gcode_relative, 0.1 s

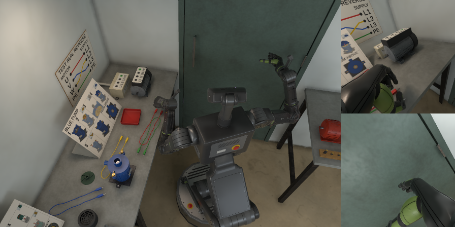R 378 -436 1163, 85 50 -17, 47 -86 -19, 96, tips 15 -12 123, 21 106 124, 4 106 125, -13 107 122, -28 104 102. L 458 221 863, 31 -17 -94, -76 -64 -14, 10, tips 17 -29 106, 18 -65 107, 6 -43 74, -10 -40 66, -21 -39 60. Base. Camera -636 445 2220, 59 -15 -80, -29 -96 -3

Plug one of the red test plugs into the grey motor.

T1 G91 G1 X0.4 Y0.6 Z0.1
T2 G91 G1 X3.5 Y7.8 Z-6.0 A-1.7 B-1.8 C2.3 S10.0
